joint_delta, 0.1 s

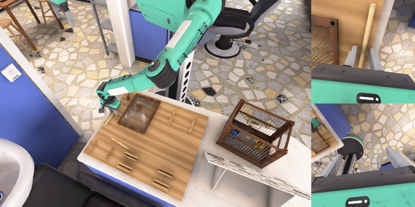R joints 104 70 -92 120 -80 98 -129, 475 -350 468, 0 0 -100, 0 -100 0, 110. L joints 70 6 -117 68 79 -57 86, 565 -15 25, 0 0 -100, 27 -96 0, 30. Torso joints 888. Base. Camera 840 585 930, -44 -39 -81, -65 76 -2

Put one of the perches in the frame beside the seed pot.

L500499501498502498498497 B500500500
